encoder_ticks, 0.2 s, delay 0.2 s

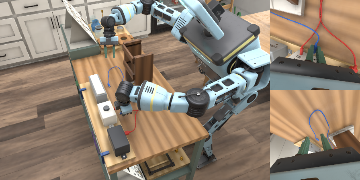R joints -28 122 57 84 125 -68 -51, 588 -356 115, 15 38 -91, -93 38 1, 38. L joints 121 14 -86 56 -81 81 -139, 657 64 42, -1 -29 -96, 0 96 -29, 11. Torso joints 315. Base. Camera 880 822 906, -27 -69 -67, -93 38 -2
1728,3440,2699,3006,3465,1271,1467,38,3420,2209,1070,2681,1128,2970,462,11,315,0,0,2048

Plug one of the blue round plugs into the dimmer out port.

1728,3440,2699,3006,3465,1271,1467,38,3420,2196,1073,2640,1137,2984,437,0,315,0,0,2048
